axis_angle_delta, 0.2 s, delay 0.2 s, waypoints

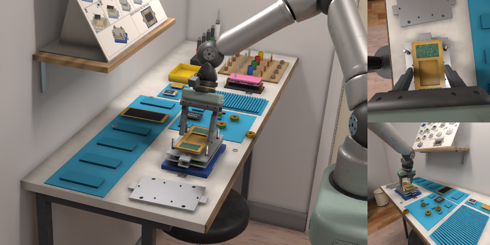R 500 -77 76, 1 38 -93, 100 -2 0, 71. Camera 67 1387 839, 28 -86 -43, -94 -33 5

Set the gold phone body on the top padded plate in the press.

position: 0.0 0.0 -0.6; rotation: 0.07 0.01 1.00 1.4; gripper: 6.5
